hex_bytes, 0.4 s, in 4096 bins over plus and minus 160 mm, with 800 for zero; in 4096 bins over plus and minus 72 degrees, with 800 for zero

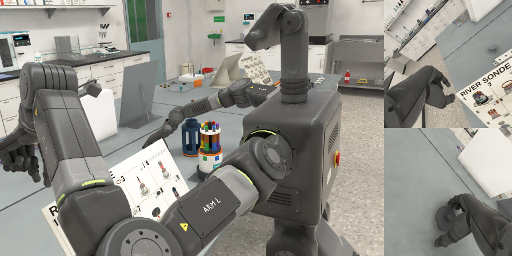R -181 611 1308, 0 100 0, -98 0 19, 94, tips 15 -10 123, 21 101 125, 4 98 125, -13 99 121, -27 95 107. L -305 295 546, 0 100 0, 85 0 -52, 9, tips 15 -30 124, 15 -65 125, 6 -43 74, -10 -40 66, -22 -39 60. Base. Camera 626, -1 34 94, 100 3 0

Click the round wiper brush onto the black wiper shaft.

80883B8028008008001477FD8137FA8047EA7FC800800800800800800800800800800800800800800800E6C800800800800800800800800800800800800800800800800800800
